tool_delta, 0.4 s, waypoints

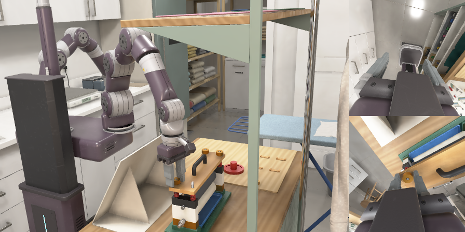R -20 501 988, 1 100 0, 71 -1 71, 37. L -345 515 1788, 0 100 0, 89 0 -46, 94. Base. Camera 693, -1 28 96, 100 5 0

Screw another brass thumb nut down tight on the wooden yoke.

R499501501500500429500 L500501500 B500500500
